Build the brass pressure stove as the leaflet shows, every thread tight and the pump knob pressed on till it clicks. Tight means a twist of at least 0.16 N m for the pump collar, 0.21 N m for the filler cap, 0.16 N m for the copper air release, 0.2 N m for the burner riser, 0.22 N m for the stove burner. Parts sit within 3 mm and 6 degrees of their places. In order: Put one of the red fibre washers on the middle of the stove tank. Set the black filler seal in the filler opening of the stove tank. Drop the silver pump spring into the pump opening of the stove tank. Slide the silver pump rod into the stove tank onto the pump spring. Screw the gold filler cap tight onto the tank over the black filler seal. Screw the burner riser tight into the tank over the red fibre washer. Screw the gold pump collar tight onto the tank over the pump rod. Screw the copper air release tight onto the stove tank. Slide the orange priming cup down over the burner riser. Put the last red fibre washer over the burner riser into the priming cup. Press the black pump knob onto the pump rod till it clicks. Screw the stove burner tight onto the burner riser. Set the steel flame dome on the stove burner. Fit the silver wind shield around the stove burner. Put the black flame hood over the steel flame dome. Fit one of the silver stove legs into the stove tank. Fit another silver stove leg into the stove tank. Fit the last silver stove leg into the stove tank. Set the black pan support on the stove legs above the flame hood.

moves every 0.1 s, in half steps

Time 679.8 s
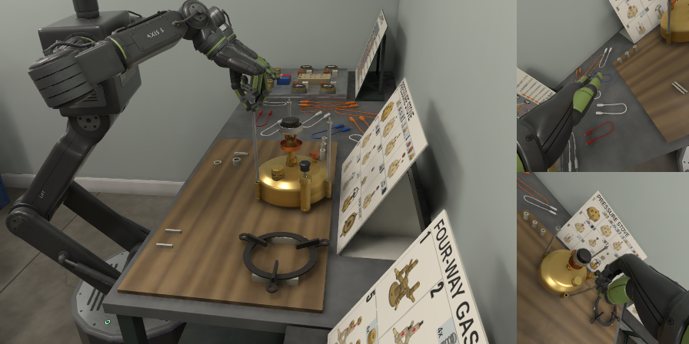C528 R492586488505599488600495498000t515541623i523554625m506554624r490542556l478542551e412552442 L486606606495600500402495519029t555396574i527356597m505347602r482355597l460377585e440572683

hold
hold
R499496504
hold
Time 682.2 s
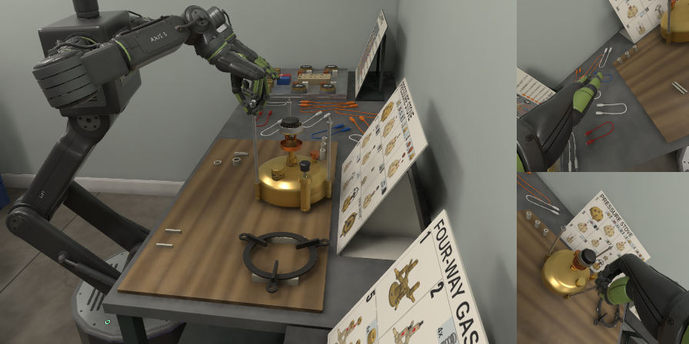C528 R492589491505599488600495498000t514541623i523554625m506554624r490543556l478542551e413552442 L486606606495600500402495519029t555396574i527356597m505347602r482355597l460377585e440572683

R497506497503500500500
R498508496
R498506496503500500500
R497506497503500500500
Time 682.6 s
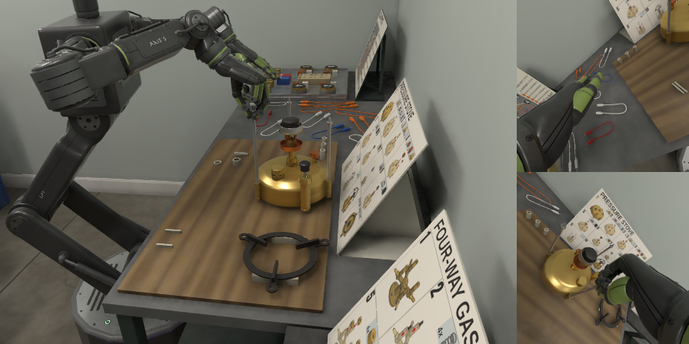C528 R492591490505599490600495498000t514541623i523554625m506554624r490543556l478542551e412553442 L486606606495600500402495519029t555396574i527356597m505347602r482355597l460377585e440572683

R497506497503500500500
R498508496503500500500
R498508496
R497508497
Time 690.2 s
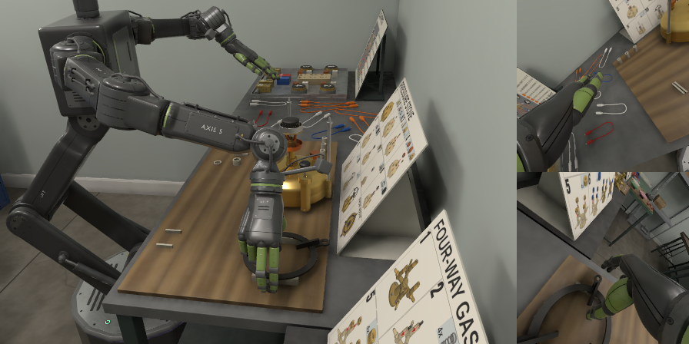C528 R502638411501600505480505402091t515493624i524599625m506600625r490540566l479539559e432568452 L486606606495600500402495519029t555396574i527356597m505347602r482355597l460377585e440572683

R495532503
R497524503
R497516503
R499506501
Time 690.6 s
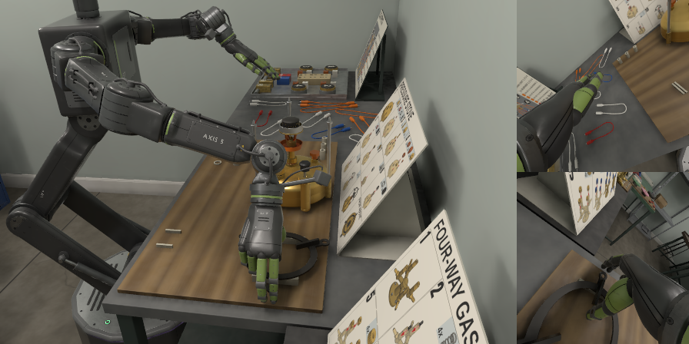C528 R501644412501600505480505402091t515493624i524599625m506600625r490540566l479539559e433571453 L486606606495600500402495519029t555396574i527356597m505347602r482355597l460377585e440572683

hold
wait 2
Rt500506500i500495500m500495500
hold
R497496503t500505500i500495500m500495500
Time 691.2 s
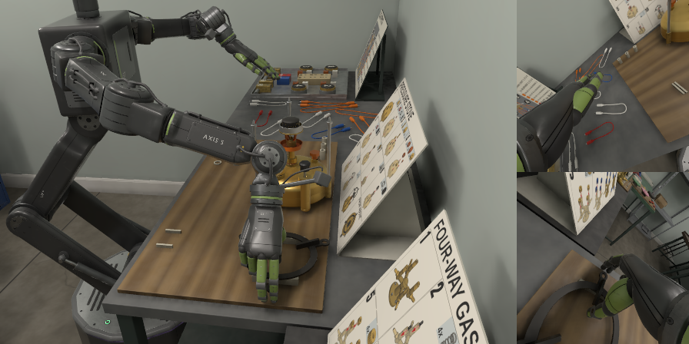C528 R501644411501600505480505402082t515498624i524595625m506596625r490540566l479539559e433571453 L486606606495600500402495519029t555396574i527356597m505347602r482355597l460377585e440572683

Rt500505500i500495500m500495500
Rt500506500i500495500m500495500
Ri500495500m500495500
Rt500501500i500495500m500495500
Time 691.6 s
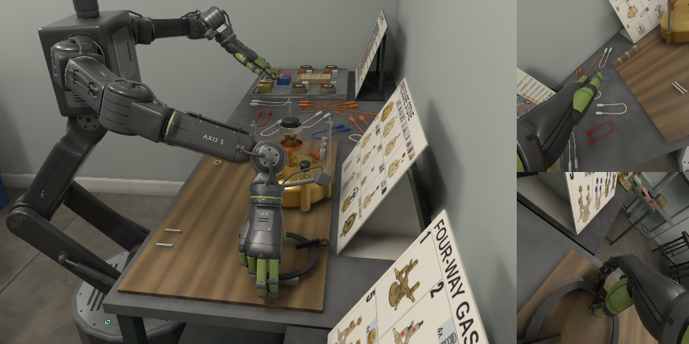C528 R501644412501600505480505402072t515503624i524590625m506590625r490540566l479539559e433571453 L486606606495600500402495519029t555396574i527356597m505347602r482355597l460377585e440572683

Ri499500500m501495500
Rm501495500
Rt500503500i500498500m501500500
Rt500515500i500492500m500495499r500500499l500500499
Rt501527499i499486500m499489498r500500497l500500497
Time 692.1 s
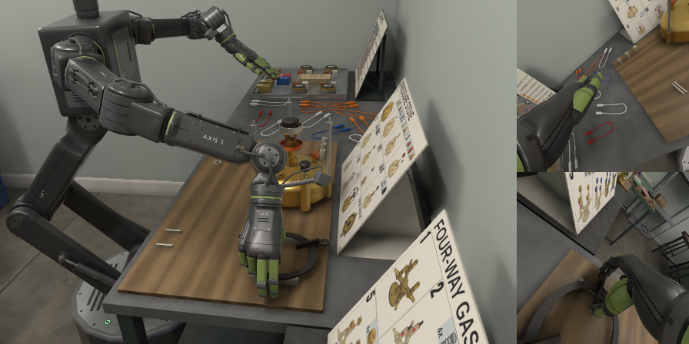C528 R501644412501600505480505402069t515504624i524588625m506586625r490540565l479539559e433571453 L486606606495600500402495519029t555396574i527356597m505347602r482355597l460377585e440572683

Rt502535496i499482499m499484497
Rr500500497l501500497
Rt501534495i497480498r500500497
R497496500500500500500i496477498m502494499l501501498
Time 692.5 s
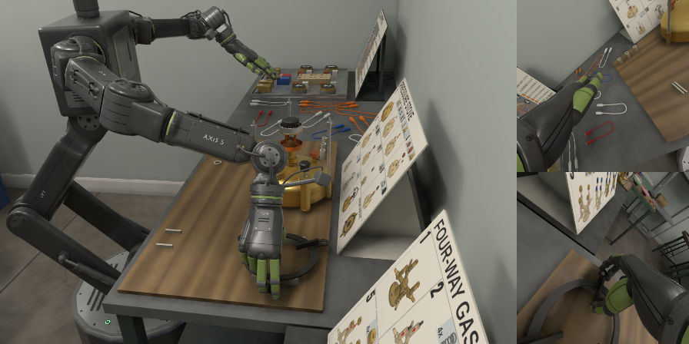C528 R501644412501600505480505402059t515509624i527591625m504573623r490540561l479540555e433571453 L486606606494600500402495519029t555396574i527356597m505347602r482355597l460377585e440572683

Ri495474498m502501500r500500497l500501498
R499492501
R497482503t503529496i495474499m501504502r500501497l500500498
R499472501
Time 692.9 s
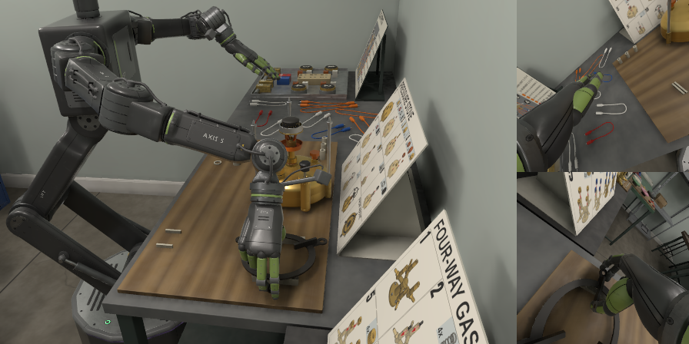C528 R501643412501600505480505402057t514511625i527593625m505573623r490540558l479540553e433570453 L486606606494600500402495519029t555396574i527356597m505347602r482355597l460377585e440572683

R499468501r500501498l500501498
R499458504
R499440504t504526495i495472498m502501500r500501499
R502420510501496499500i495471498
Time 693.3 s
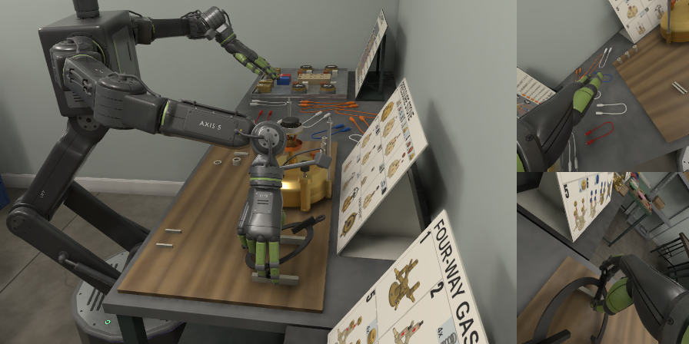C528 R501633412501600504480504402054t515513625i527589625m504574624r490541557l478541551e431567451 L486606606494600500402495519029t555396574i527356597m505347602r482355597l460377585e440572683

R504404520501492499500e487458491 Le501502499
R509398532500488500500t502531492i495477497m502489498r499501499
R515402543500482500500t500521493i498484497m501483496
R520410555500476500500t500514495i498486497m501483496r500501499
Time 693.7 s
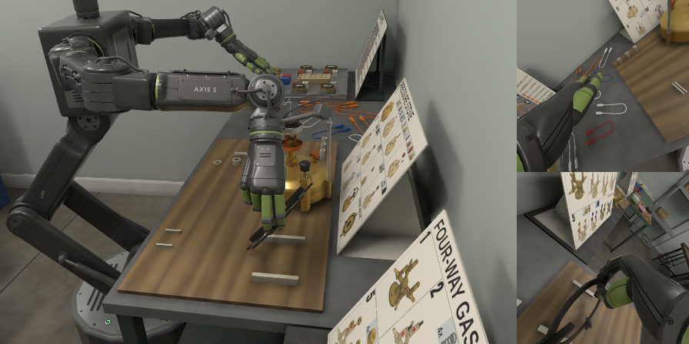C528 R504613419501600504491504400005t518546617i524564624m505568624r490542556l478542551e428559449 L486606606494600500402495519029t555396574i527356597m505347602r482355597l460377585e440572683

R524416564501472501500t500508498i498487497m501483495
R491518486500508500500t500507498i498489497m501485496r500501500
Rt501511496i497489497m501485495
Rt501513495i497490497m501485495
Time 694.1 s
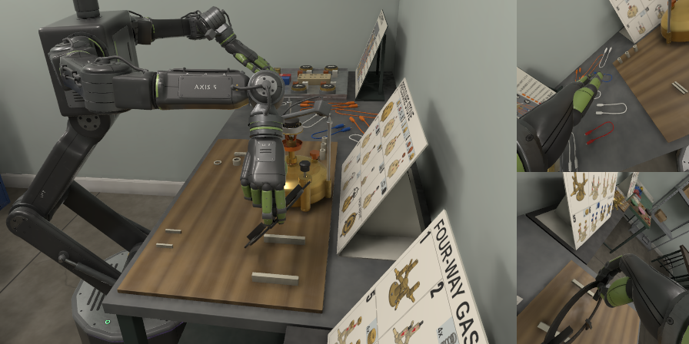C528 R504614419500600504491504401000t516549617i525560625m504565626r490543556l478542551e428559449 L486606606494600500402494519029t555396574i527356597m505347602r482355597l460377585e440572683

Rt502511496i496489496m501483493
Rt502507497i496488495
R497486503
R499476501501498499500
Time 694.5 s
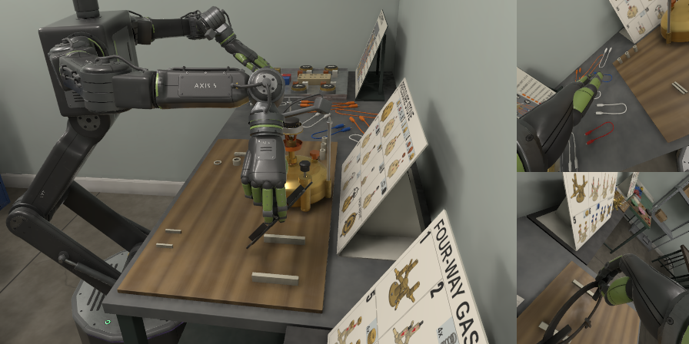C528 R504613419500600504490504401000t516550617i525560625m504565626r490543556l478542551e428559449 L486606606495600500402495519029t555396574i527356597m505347602r482355597l460377585e440572683

R500468500501494499500
R504472501503484500500
R509480502501476501500
R511488502500470500500
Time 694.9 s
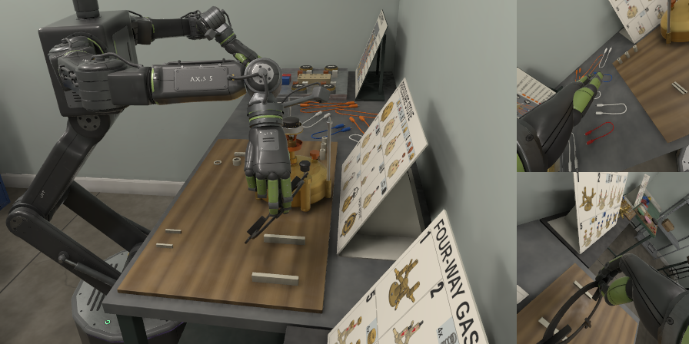C528 R506608419499600504504504400000t516551617i525560625m504565626r490543556l478542551e427557448 L486606606494600500402495519029t555396574i527356597m505347602r482355597l460377585e440572683

R513494503501468499500
R513496503501468499500e488496495
R512494505501468499500e491496495
R512492505500468500500e493498496
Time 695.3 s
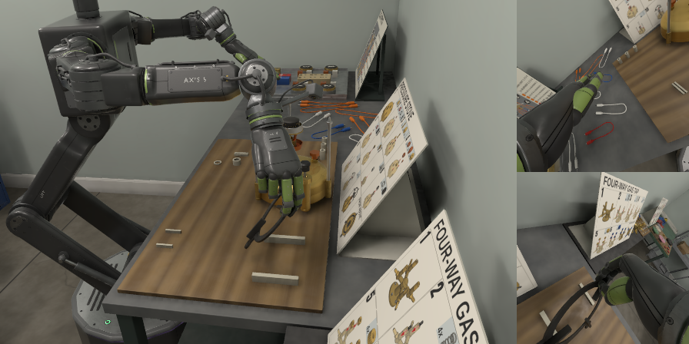C528 R509608419499600504528504404000t516551617i525560625m504565626r490543556l478542551e424557447 L486606606494600500402495519029t555396574i527356597m505347602r482355597l460377585e440572683

R512494508500468500500
R512496508501468499500
R512496508501468499500
R512494508500468500500
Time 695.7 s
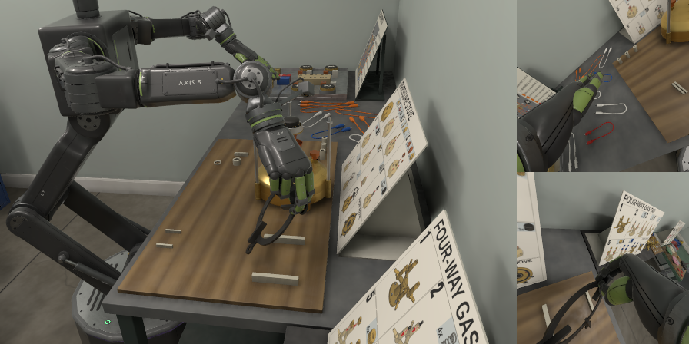C528 R511608420498600504548504412000t516551617i525560625m504565626r490543556l478542551e423558446 L486606606494600500402495519029t555396574i527356597m505347602r482355597l460377585e440572683

R510494509500468500500
R509494511503470500500
R509494511503468500500
R509494511500468500500
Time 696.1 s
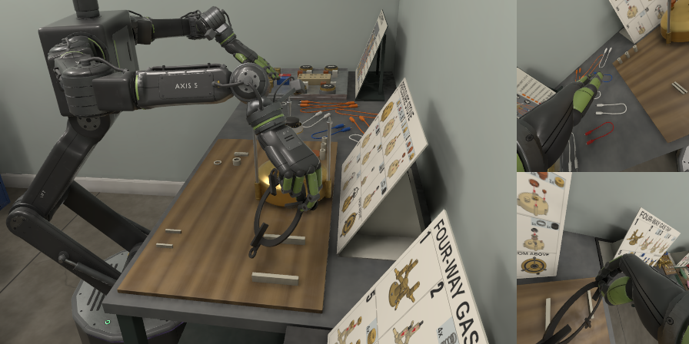C528 R514608422497600503570504428000t516551617i525560625m504565626r490543556l478542551e422558445 L486606606494600500402495519029t555396574i527356597m505347602r482355597l460377585e440572683

R506494511500470500500
R508494512500468500500
R508494512500468500500
R508496515500468500500
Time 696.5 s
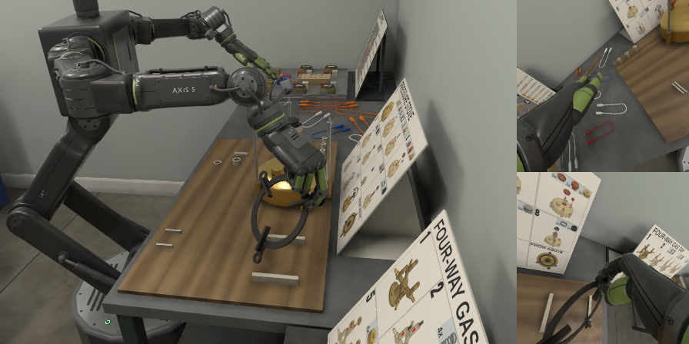C528 R516608424497600502584504447000t516551617i525560625m504565626r490543556l478542551e421559445 L486606606495600500402495519029t555396574i527356597m505347602r482355597l460377585e440572683

R508496515501468501500
R508498515500468503500
R507498517497470503500e513498506
R507498517496470504500e516496509
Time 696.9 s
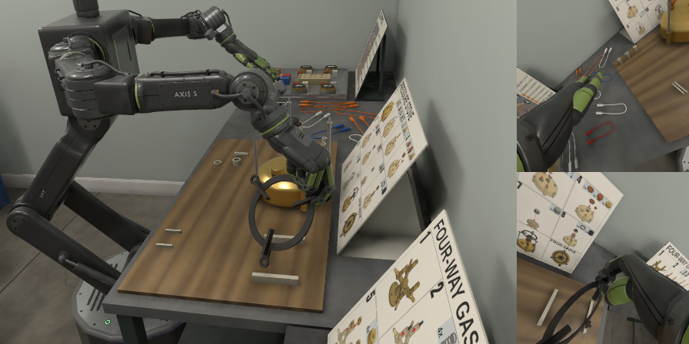C528 R518609427495600500594505468000t516551617i525560625m504565626r490543556l478542551e423560446 L486606606494600500402495519029t555396574i527356597m505347602r482355597l460377585e440572683

R505498518496468504500e516498509
R505500521495468506500e515504510
R504500520493470505500e516500509
R504504520492470506500
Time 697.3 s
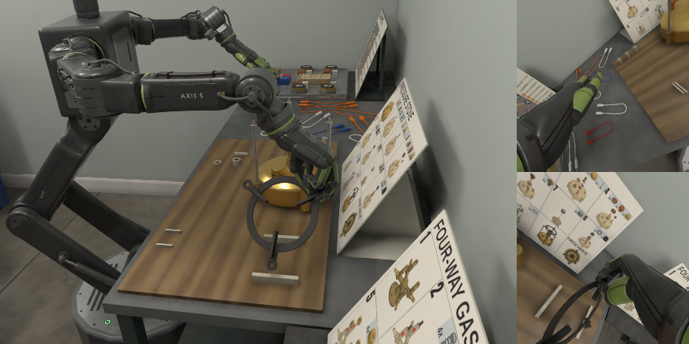C528 R519610430492600494599507490000t516551617i525560625m504564626r490543556l478542551e425560447 L486606606495600500402495519029t555396574i527356597m505347602r482355597l460377585e440572683

R502504518490470505500
R500504521489470506500
R498506523489470506500
R500506524488472505500
